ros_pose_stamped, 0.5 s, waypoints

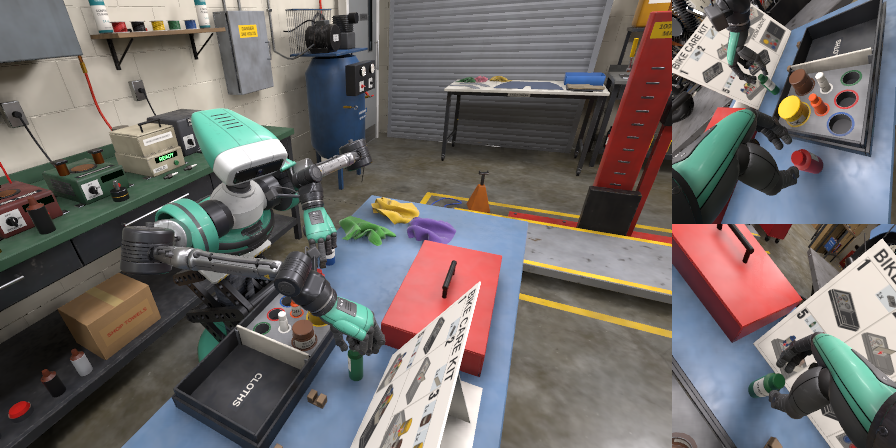R 711 -245 92, 0 0 -100, 87 50 0, 34, tips 15 23 124, 24 72 126, 6 72 125, -10 40 66, -21 39 60. L 480 -71 117, 0 0 -100, -77 64 0, 32, tips 15 -23 124, 24 -70 125, 6 -71 125, -10 -40 66, -21 -39 60. Base. Camera 986 -666 663, -51 70 -49, 82 57 -5
right_pose: {position: {x: 0.7112, y: -0.2454, z: 0.0920}, orientation: {x: -0.502, y: -0.865, z: 0.000, w: 0.001}}
right_gripper: {position: 0.0336}
right_thumb: {thumb_x: 0.0154, thumb_y: 0.0232, thumb_z: 0.1241}
right_index: {index_x: 0.0237, index_y: 0.0719, index_z: 0.1258}
right_middle: {middle_x: 0.0062, middle_y: 0.0716, middle_z: 0.1246}
right_ring: {ring_x: -0.0097, ring_y: 0.0401, ring_z: 0.0661}
right_little: {little_x: -0.0213, little_y: 0.0388, little_z: 0.0595}
left_pose: {position: {x: 0.4799, y: -0.0711, z: 0.1169}, orientation: {x: -0.423, y: 0.906, z: 0.000, w: 0.002}}
left_gripper: {position: 0.0325}
left_thumb: {thumb_x: 0.0152, thumb_y: -0.0231, thumb_z: 0.1239}
left_index: {index_x: 0.0239, index_y: -0.0703, index_z: 0.1250}
left_middle: {middle_x: 0.0060, middle_y: -0.0710, middle_z: 0.1251}
left_ring: {ring_x: -0.0099, ring_y: -0.0401, ring_z: 0.0659}
left_little: {little_x: -0.0213, little_y: -0.0392, little_z: 0.0596}
base: {forward: 0.0000, left: 0.0000, turn_left: 0.000}

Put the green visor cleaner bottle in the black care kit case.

right_pose: {position: {x: 0.7117, y: -0.2454, z: 0.0865}, orientation: {x: -0.502, y: -0.865, z: -0.001, w: 0.000}}
right_gripper: {position: 0.0281}
right_thumb: {thumb_x: 0.0152, thumb_y: 0.0268, thumb_z: 0.1247}
right_index: {index_x: 0.0236, index_y: 0.0668, index_z: 0.1257}
right_middle: {middle_x: 0.0062, middle_y: 0.0683, middle_z: 0.1255}
right_ring: {ring_x: -0.0097, ring_y: 0.0402, ring_z: 0.0664}
right_little: {little_x: -0.0210, little_y: 0.0389, little_z: 0.0597}
left_pose: {position: {x: 0.4798, y: -0.0712, z: 0.1169}, orientation: {x: -0.423, y: 0.906, z: 0.000, w: 0.002}}
left_thumb: {thumb_x: 0.0152, thumb_y: -0.0232, thumb_z: 0.1239}
left_middle: {middle_x: 0.0059, middle_y: -0.0702, middle_z: 0.1251}
left_ring: {ring_x: -0.0100, ring_y: -0.0400, ring_z: 0.0654}
left_little: {little_x: -0.0206, little_y: -0.0385, little_z: 0.0597}
base: {forward: -0.0001, left: 0.0000, turn_left: 0.000}
